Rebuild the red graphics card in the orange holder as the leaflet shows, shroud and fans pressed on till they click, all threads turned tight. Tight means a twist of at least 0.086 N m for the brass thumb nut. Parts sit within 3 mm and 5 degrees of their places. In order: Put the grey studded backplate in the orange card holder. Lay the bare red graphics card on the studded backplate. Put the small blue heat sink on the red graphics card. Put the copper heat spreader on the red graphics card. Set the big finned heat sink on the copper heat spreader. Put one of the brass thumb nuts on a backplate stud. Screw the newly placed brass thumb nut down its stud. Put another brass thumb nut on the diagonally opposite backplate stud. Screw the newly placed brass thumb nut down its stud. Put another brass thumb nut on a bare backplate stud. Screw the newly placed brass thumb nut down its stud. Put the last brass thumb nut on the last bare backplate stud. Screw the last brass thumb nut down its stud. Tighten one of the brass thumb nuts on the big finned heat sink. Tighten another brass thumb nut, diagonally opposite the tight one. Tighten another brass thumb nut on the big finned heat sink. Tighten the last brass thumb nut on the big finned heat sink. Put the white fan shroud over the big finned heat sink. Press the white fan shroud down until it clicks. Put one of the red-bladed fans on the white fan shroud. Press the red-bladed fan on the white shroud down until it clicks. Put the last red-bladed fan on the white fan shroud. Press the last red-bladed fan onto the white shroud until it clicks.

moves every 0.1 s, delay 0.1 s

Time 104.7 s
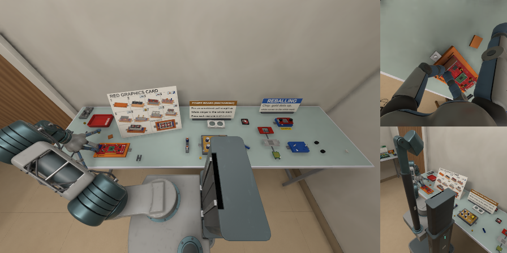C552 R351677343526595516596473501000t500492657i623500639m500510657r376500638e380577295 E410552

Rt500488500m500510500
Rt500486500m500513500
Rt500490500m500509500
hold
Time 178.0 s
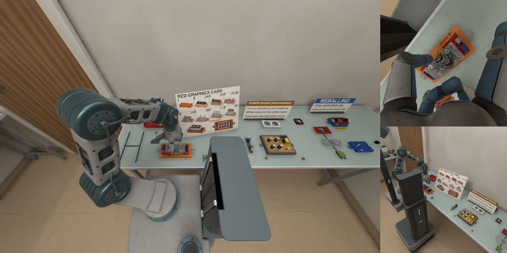C552 R475665346501600501499499600075t500453658i626500636m500547659r523500602e442554300 E410552

Rt500464501i472500519m500541500r403500554
Rt500467497i475500515m500535496r406500529
Rt500478496r431500503
Rm500510497r461500493
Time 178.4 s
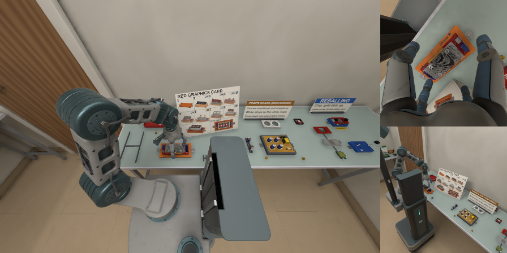C552 R475665346501600501499499600156t500413659i598500656m500587659r433500664e442554300 E410552

hold
hold
Rt500508500i499500499m500497500r504500500
Rt500527506i481500506m500478507r522500506
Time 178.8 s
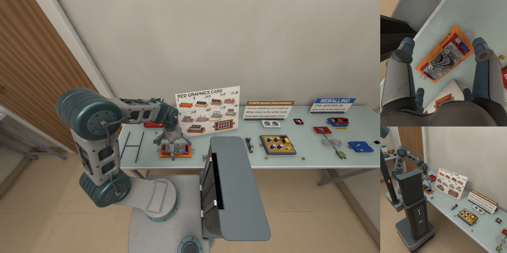C552 R475665346501600501499499600161t500406658i594500657m500594657r407500658e442554300 E410552

Rt500540506i478500506m500478506r522500506
Rt500540502i478500505m500478505r522500504
Rt500536497i477500503m500477503r523500502
Rt500527494i477500502m500477502r523500501
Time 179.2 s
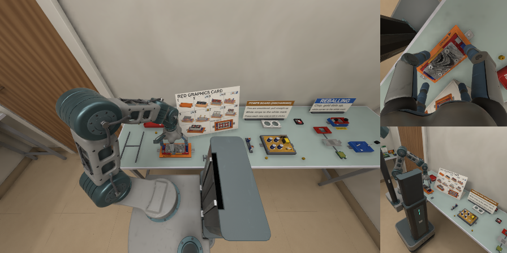C552 R475665346501600501499499600101t500450663i572500663m500570664r431500664e442554300 E410552

Ri477500501m500477501r522500500
Ri478500499m500481499r520500498
Ri484500498m500487498r515500497
Ri488500498m500491498r511500497
